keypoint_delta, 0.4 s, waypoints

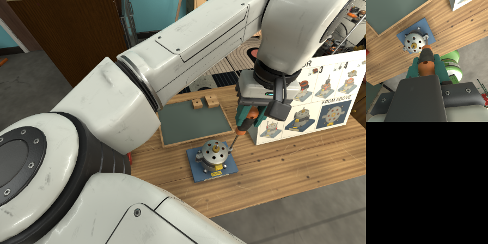R 156 312 221, 0 100 -3, 100 0 -7, 31. Base. Head -12 56. Camera 576, 0 83 56, 100 0 0

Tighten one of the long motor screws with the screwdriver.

R500503500536501517455501490 B500500500 E500500
